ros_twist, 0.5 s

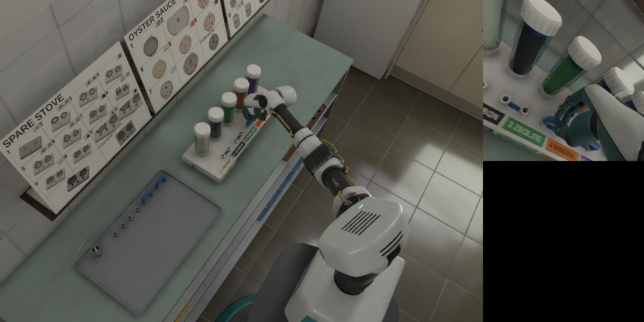R 516 -601 84, 2 0 -100, 100 -8 2, 6, tips 15 35 124, 24 55 125, 6 56 125, -10 43 56, -22 41 51. Base. Camera 113 361 1485, 20 -47 -86, -86 -51 8

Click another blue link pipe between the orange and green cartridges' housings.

twist: {linear: {x: 0.001, y: 0.001, z: 0.001}, angular: {x: 0.00, y: 0.00, z: 0.00}}
gripper: {position: 0.000}
thumb: {thumb_x: -0.007, thumb_y: -0.046, thumb_z: 0.019}
index: {index_x: 0.004, index_y: 0.023, index_z: 0.009}
middle: {middle_x: 0.001, middle_y: 0.019, middle_z: 0.010}
ring: {ring_x: 0.000, ring_y: 0.000, ring_z: 0.000}
little: {little_x: 0.000, little_y: 0.000, little_z: 0.000}
cmd_vel: {linear: {x: 0.000, y: 0.000}, angular: {z: 0.000}}
